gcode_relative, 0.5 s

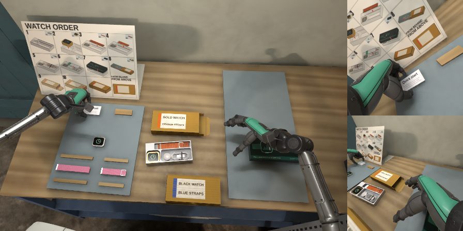R 533 -317 109, -14 62 -77, 98 20 -1, 95, tips 15 -8 124, 21 101 125, 4 102 125, -12 102 122, -28 99 105. L 667 239 33, 1 0 -100, -100 3 -1, 31, tips 15 -15 124, 15 -78 125, 6 -44 74, -10 -40 66, -21 -39 59. Base. Camera 186 -154 907, 47 4 -88, 6 -100 -2

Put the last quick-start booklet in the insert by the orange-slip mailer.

T1 G91 G1 X0.0 Y0.0 Z0.0 A0.0 B0.0 C0.0 S94.3
T2 G91 G1 X0.1 Y0.0 Z-10.8
